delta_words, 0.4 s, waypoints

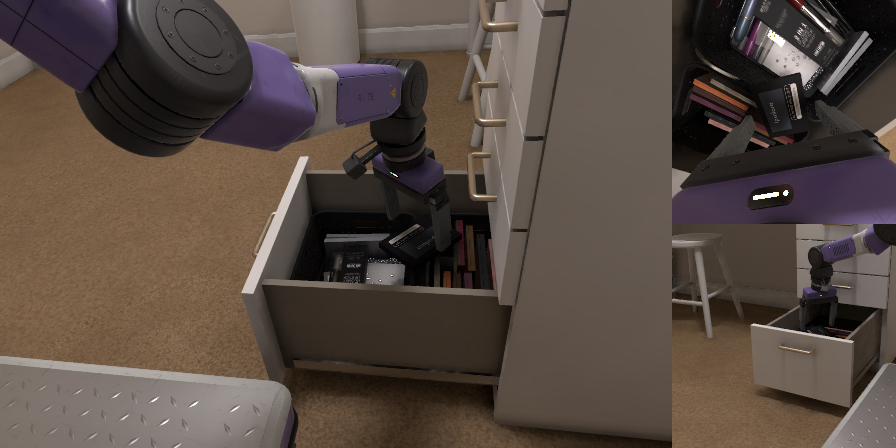R 81 520 635, 14 99 11, -61 0 79, 103. Camera 731, -7 62 78, 99 11 0

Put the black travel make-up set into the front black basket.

R right 3 down 30 tipaway 0
